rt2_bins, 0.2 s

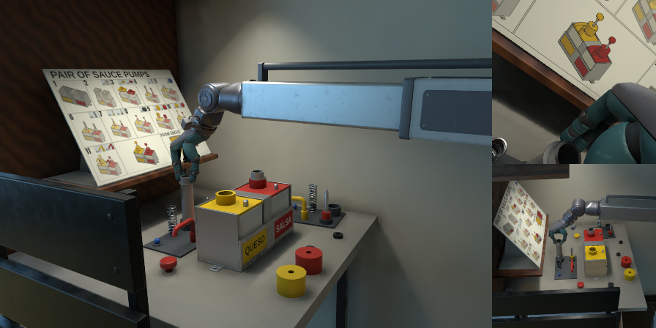R 926 -203 150, 1 -1 -100, 96 -26 1, 27, tips 15 22 122, 24 64 123, 7 64 123, -8 32 78, -18 32 70. Base. Camera 385 603 388, 40 -89 -22, -91 -41 -3

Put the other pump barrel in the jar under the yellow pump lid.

0 128 128 128 128 128 128 229 129 142 124 127 121 126 127 124 125 128 127 126 129 127 125 128 128 128
